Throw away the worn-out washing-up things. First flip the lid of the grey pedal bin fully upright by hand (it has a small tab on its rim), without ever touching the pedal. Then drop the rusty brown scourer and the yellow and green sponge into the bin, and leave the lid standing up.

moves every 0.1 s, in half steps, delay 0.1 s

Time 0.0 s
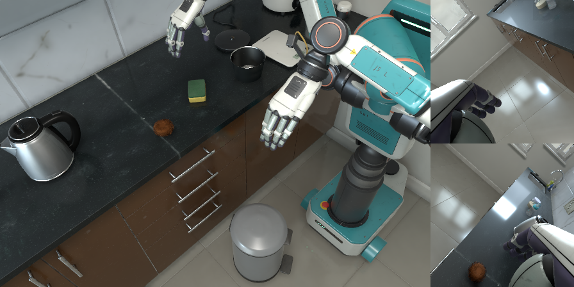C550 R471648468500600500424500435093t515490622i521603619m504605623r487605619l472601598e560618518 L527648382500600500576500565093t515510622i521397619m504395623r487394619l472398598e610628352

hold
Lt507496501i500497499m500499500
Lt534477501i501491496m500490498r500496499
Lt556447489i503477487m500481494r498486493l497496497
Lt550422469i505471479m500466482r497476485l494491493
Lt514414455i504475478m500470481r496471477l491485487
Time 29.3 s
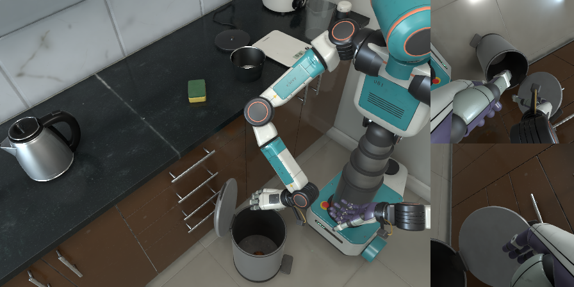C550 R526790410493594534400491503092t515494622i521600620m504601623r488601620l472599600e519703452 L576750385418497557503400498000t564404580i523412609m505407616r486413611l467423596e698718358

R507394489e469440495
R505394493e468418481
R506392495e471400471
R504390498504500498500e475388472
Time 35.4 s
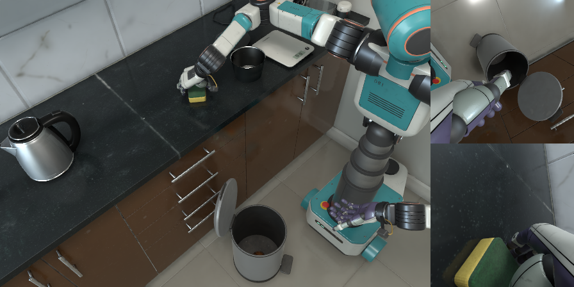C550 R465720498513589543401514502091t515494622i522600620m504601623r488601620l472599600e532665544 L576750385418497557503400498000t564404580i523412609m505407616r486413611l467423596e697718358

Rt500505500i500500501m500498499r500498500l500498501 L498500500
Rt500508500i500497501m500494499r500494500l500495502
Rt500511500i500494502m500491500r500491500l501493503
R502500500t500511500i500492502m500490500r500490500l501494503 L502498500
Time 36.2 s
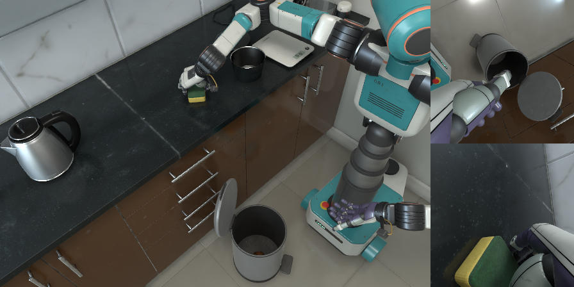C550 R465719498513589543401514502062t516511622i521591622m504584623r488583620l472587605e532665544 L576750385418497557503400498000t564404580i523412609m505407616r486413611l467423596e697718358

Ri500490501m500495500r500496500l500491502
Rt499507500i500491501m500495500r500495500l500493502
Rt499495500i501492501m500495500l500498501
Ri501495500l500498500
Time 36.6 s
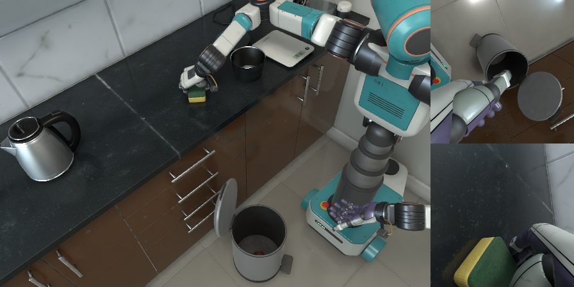C550 R465719498513589543401514502055t516511622i520583623m504579623r487578620l472578607e532665544 L576750385418497557503400498000t564404580i523412609m505407616r486413611l467423596e697718358

Ri501493500l500499500
Rt500505500i500503500m500498499
Rt500511499i500501500m500497499
Rt500512499i500501500
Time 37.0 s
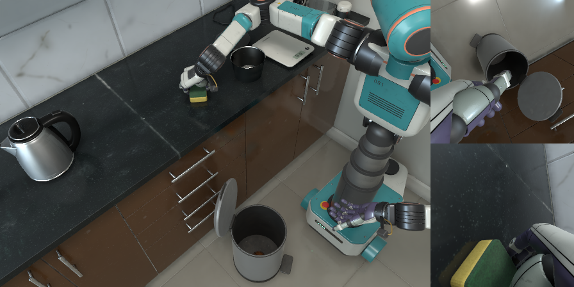C550 R465719498513589543401514502055t516510623i520582623m504578623r487577620l472577607e532665544 L576750385418497557503400498000t564404580i523412609m505407616r486413611l467423596e697718358

R502494498t500510499i500499500m500495499r500498500l500499500
R507476489t500508499i501498500r500497500l500498500
R512452481m501494499
R516432474t499507499i500497500r500497499
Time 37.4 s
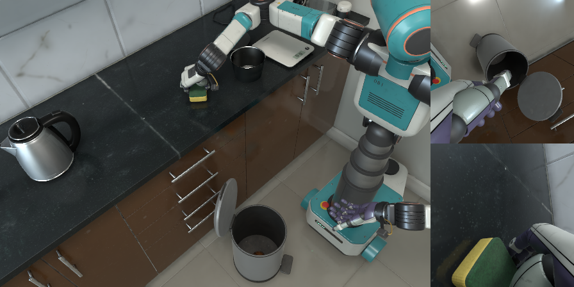C550 R467714496514589543401514502050t516514622i521581623m504577623r487576620l472575607e532665543 L576750385418497557503400498000t564404580i523412609m505407616r486413611l467423596e697718358

R517430472t499501500i500501500m500498500r500500499l500502500
R516438476i500498500m500499500
R511458485i500498500
R503482494i500498500
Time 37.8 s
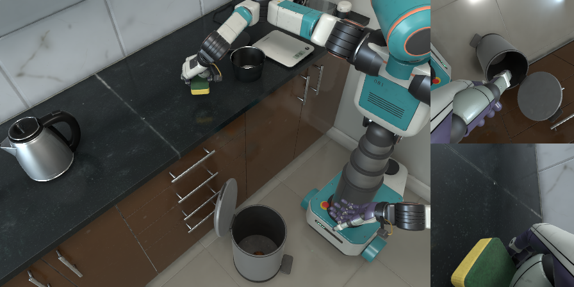C550 R470702491513589543401514502052t516513623i521581623m504577623r487577619l472577607e530662542 L576750385418497557503400498000t564404580i523412609m505407616r486413611l467423596e697718358

hold
Ri500498500
hold
R507500489500502500500
R519504470498502502500
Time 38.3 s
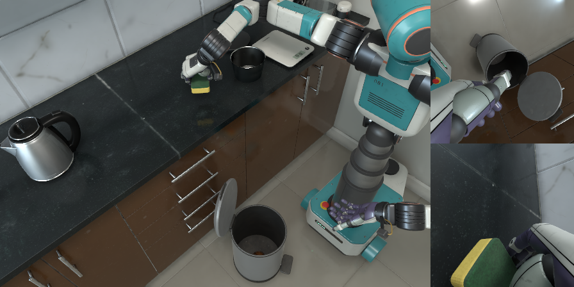C550 R470701491514589543401514502052t516512623i521581623m504577623r487577619l472577607e529661541 L576750385418497557503400498000t564404580i523412609m505407616r486413611l467423596e697718358

R535510448496502502500 L500500500
R550516429494504503500t499506499i500502500r500497500l500499500
R554522417494506505500t499511498i500499500m500497499
R556526412494506505500t499503500i500499500r500499500
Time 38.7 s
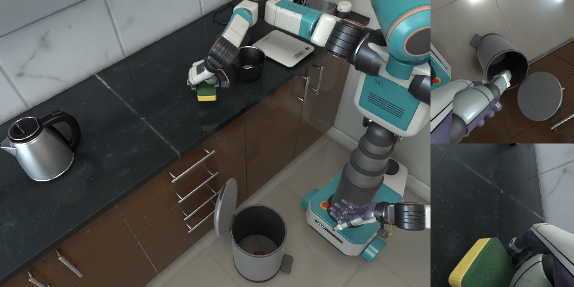C550 R478704478513591540401512505052t516513622i521582623m504578623r487576619l472577607e523657535 L576750385418497557503400498000t564404580i523412609m505407616r486413611l467423596e697718358

R558530414494504505500t499502500l500501500
R556534416492504505500i500498500m500498500e460468433
R555540419492506503500e457472424
R553544419494506503500i500498500e456482416
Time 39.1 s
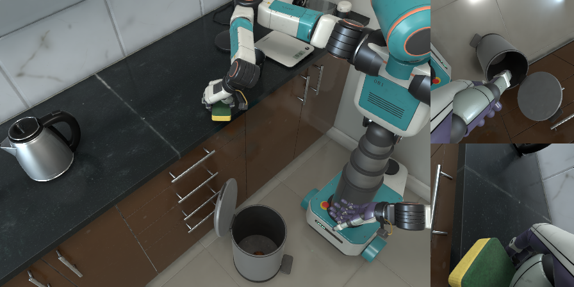C550 R489710461511592536401509507052t516512623i521581623m504577623r487577619l472577607e516653524 L576750385418497557503400498000t564404580i523412609m505407616r486413611l467423596e697718358

R553554423494504503500e459494407
R549560427492504505500
R548566431492504505500i500498500
R546570435494504503500t499507499i500501500r500497500l500499500
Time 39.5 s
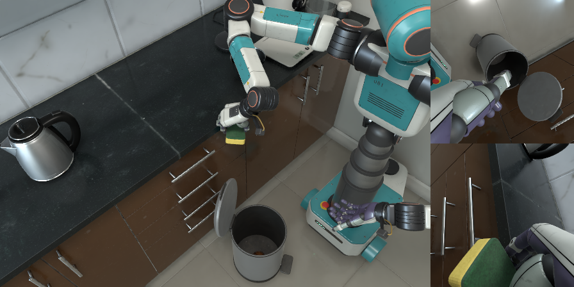C550 R502724442509594532401506511053t516512623i521581623m504578624r487577619l472578607e506652499 L575750385418497557503400498000t564404580i523412609m505407616r486413611l467423596e697718358

R541576440494504503500t499512498i500499500m501496499
R537584442494504503500i500498500l500499500e489540409
R533588449494504503500e496546414
R532592455496502502500m500496499e501554424
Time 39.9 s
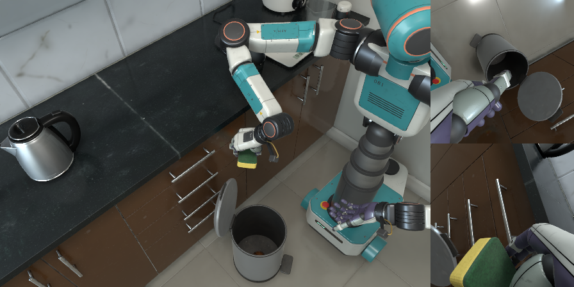C550 R511742429508596528401504514049t516516622i521581623m504578623r487576620l472576607e503661478 L576750385418497557503400498000t564404580i523412609m505407616r486413611l467423596e697718358

R527596463496502502500e508562433
R523598470494502503500e513564443
R522600476494502503500e515566450
R518602478496502502500t500508499e520568456
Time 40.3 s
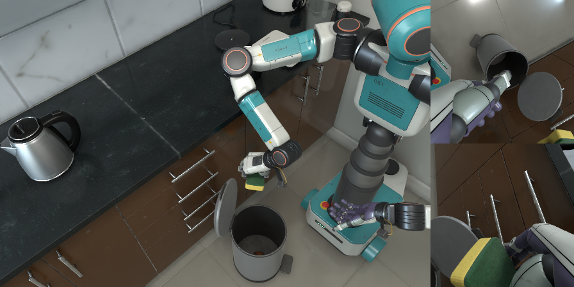C550 R516761421507596526401503516048t516516622i521581623m504577623r487576620l472576607e505672467 L576750385418497557503400498000t564404580i523412609m505407616r486413611l467423596e697718358

R512604483498502502500e525570462
R511604487496502502500l500499500e527568465
R509606491t499500500i500499500m500498500r501500500l500501500e531568471
R507604491i500497500e537578485
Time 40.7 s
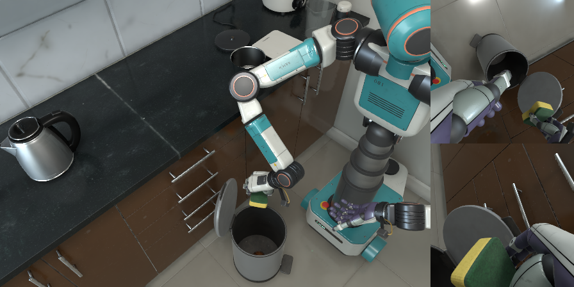C550 R519784417506597524402502517047t516517622i521581623m504577623r487576620l472576607e510687458 L576750385418497557503400498000t564404580i523412609m505407616r486413611l467423596e697718358

R505606493498502502500e541584492
R506608495496502502500r500499500e547578488
R506606495i500497500e552570479
R506604495e558568474
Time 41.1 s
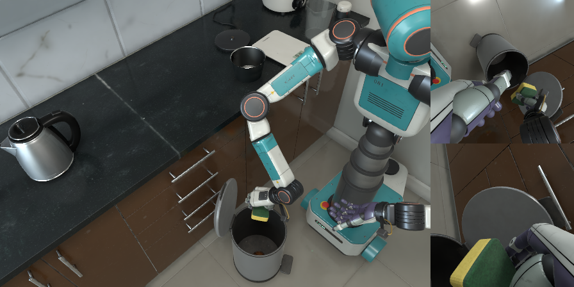C550 R521811415505597522402501519051t516513622i521580623m504578623r488577620l472577607e522708453 L576750385418497557503400498000t564404580i523412609m505407616r486413611l467423596e697718358

R506604495498502502500i500497500e566568474
R505598493496502502500e579572481
R505582493e577564489
R504560498i500497500
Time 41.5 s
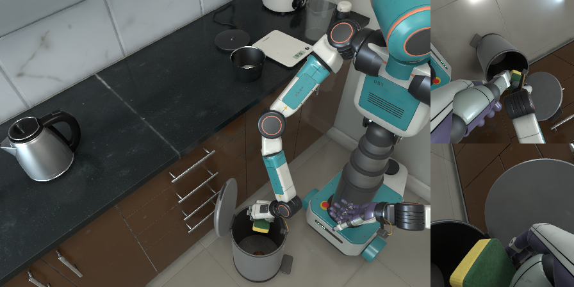C550 R522834414505598521402501520051t516513622i521579623m504578623r488577620l472577607e539723448 L576750385418497557503400498000t564404580i523412609m505407616r486413611l467423596e697718358

R502536498498500502500t499506499i500501500r500496500l500498500
R500514500t500511498i500498500m500496499
hold
hold
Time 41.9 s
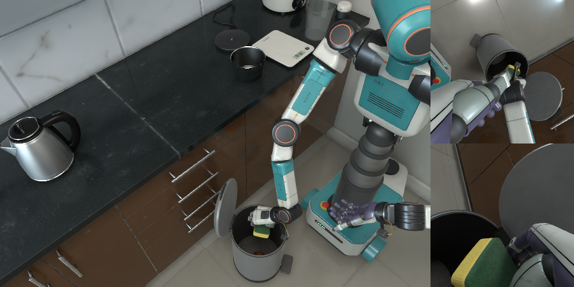C550 R523841414504598521402500520050t516514622i521580623m504578623r487576620l472576607e545727447 L576750385418497557503400498000t564404580i523412609m505407616r486413611l467423596e697718358

hold
R500498500t499506500i500499500m500499500r500501500l500502500
Rt499494502i500508500m500509501r500511501l500511498
Rt499482501i500517498m500520500r500521500l501516496 L500500500
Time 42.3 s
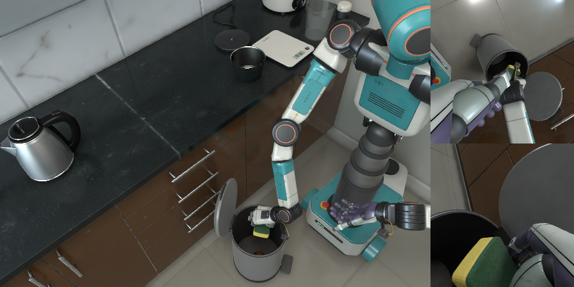C550 R523840414504598520402500519048t516516622i521580623m504577623r487576620l472576607e545727447 L576750385418497557503400498000t564404580i523412609m505407616r486413611l467423596e698718358

Rt499481499i500517497m501521499r500522499l501517495 L498500500
Rt500485498i500512497m501515498
Rt500493499m500506500r500507499l499508496
Rm500501500
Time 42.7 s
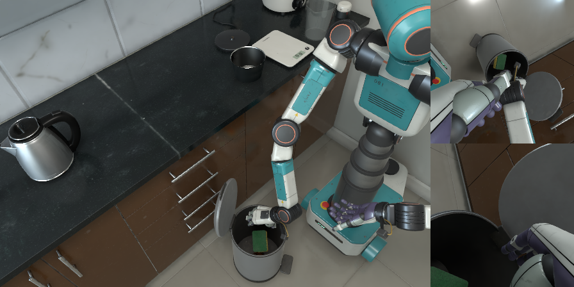C550 R522841414504598520402500520088t515496622i521598621m504600623r487599620l473594602e545727447 L575750385418497557503400498000t564404580i523412609m505407616r486413611l467423596e697718358

L502498502
R504490498
R510472497
R518450494
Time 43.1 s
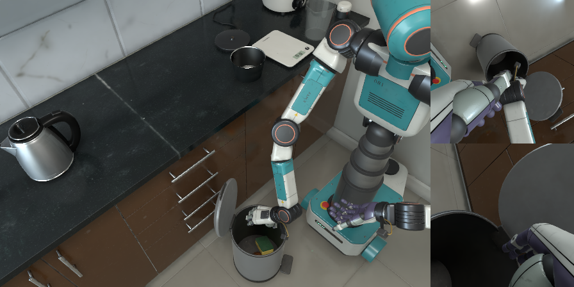C550 R523839413504598520402500520092t515494622i521600620m504601623r487602619l472599600e542725448 L576750385418497557503400498000t564404580i523412609m505407616r486413611l467423596e697718358

R523432492
R527420489e447456509
R529414489e450454505
R529416489e460460506
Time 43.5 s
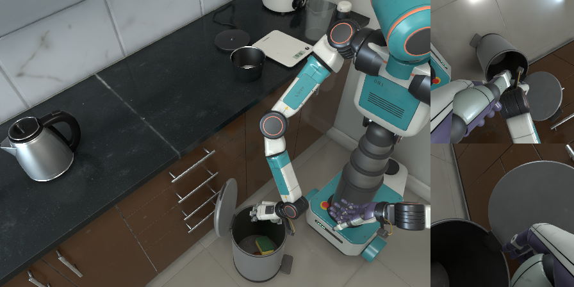C550 R528823411503598520402500519092t515494622i521600620m504601623r487602619l472599600e530716450 L576750385418497557503400498000t564404580i523412609m505407616r486413611l467423596e697718358

R527422491e468466505
R521434492e476472500
R516454495e484480500
R510472497
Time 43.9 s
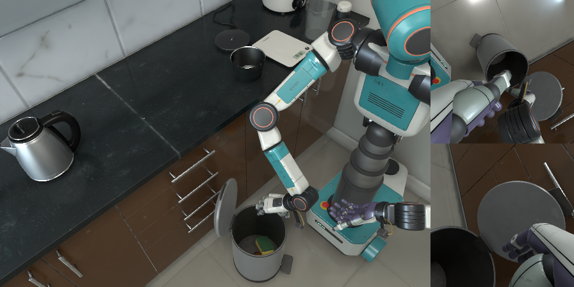C550 R533808409504598520402500519092t515494622i521600620m504601623r487602619l472599600e524710451 L576750385418497557503400498000t564404580i523412609m505407616r486413611l467423596e697718358

R504488500
hold
hold
hold
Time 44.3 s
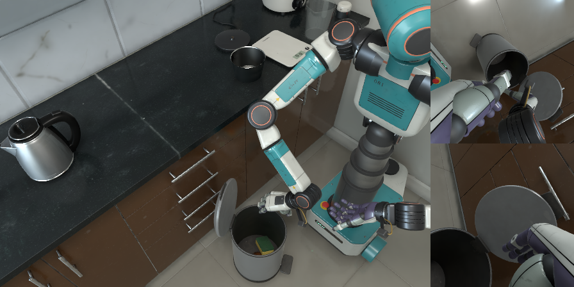C550 R534805409504598520402500520092t515494622i521600620m504601623r487602619l472599600e524710451 L576750385418497557503400498000t564404580i523412609m505407616r486413611l467423596e697718358

hold
hold
hold
hold
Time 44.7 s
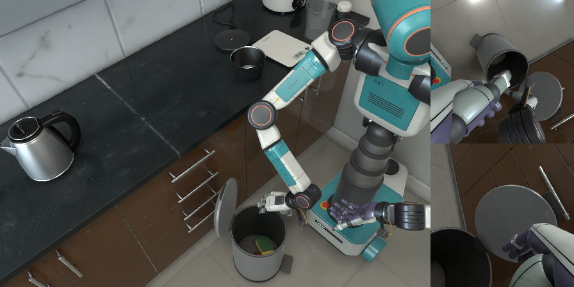C550 R534806409504598521402500520092t515494622i521600620m504601623r487602619l472599600e524710451 L576750385418497557503400498000t564404580i523412609m505407616r486413611l467423596e697718358

hold
hold
hold
hold
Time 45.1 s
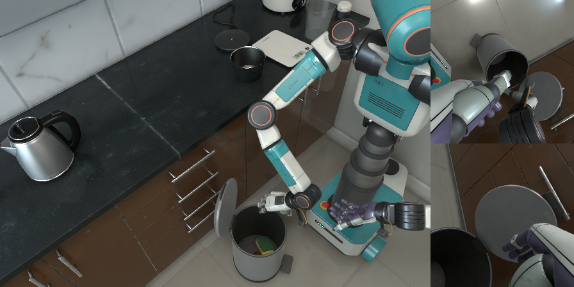C550 R534806409504598521402500520092t515494622i521600620m504601623r487602619l472599600e524710451 L576750385418497557503400498000t564404580i523412609m505407616r486413611l467423596e697718358

done
